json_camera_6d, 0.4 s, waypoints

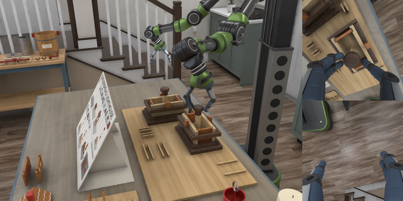R 71 -304 2234, 4 90 44, -100 5 -1, 126, tips 0 -75 146, 12 74 147, -12 74 147. L 187 26 1150, -2 89 46, 92 19 -34, 42, tips 0 30 145, 12 -29 147, -12 -29 147. Base. Camera 699, -4 -90 -44
{"right": {"position": [0.071, -0.304, 2.234], "rotation": [0.031, 0.441, -0.897, -0.999, 0.049, -0.010], "gripper": 0.126, "thumb": [0.000, -0.075, 0.146], "index": [0.012, 0.074, 0.147], "middle": [-0.012, 0.074, 0.147]}, "left": {"position": [0.187, 0.026, 1.150], "rotation": [0.386, -0.417, 0.823, 0.922, 0.191, -0.337], "gripper": 0.042, "thumb": [0.000, 0.030, 0.145], "index": [0.012, -0.029, 0.147], "middle": [-0.012, -0.029, 0.147]}, "base": [0.000, 0.000, 0.000]}

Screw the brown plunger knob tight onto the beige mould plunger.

{"right": {"position": [0.072, -0.304, 2.234], "rotation": [0.031, 0.440, -0.897, -0.999, 0.048, -0.011], "gripper": 0.126, "thumb": [0.000, -0.075, 0.146], "index": [0.012, 0.074, 0.147], "middle": [-0.012, 0.074, 0.147]}, "left": {"position": [0.189, 0.025, 1.149], "rotation": [-0.039, -0.441, 0.897, 0.999, -0.011, 0.039], "gripper": 0.042, "thumb": [0.000, 0.030, 0.146], "index": [0.012, -0.029, 0.147], "middle": [-0.012, -0.029, 0.147]}, "base": [0.001, 0.000, 0.000]}
